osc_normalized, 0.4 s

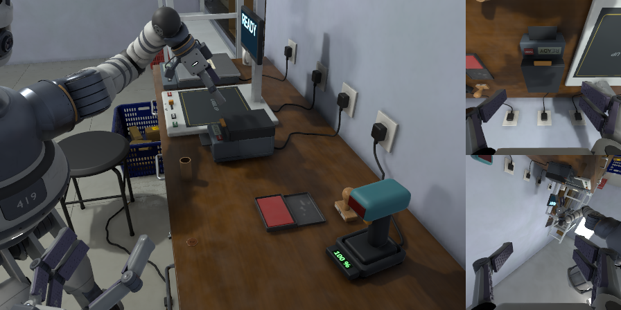R 451 -74 276, -27 94 20, -93 -20 -32, 104. L 207 512 194, 37 37 -85, -71 71 0, 120. Camera 742 -250 601, -45 70 -55, 84 54 -1

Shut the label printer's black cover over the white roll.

done
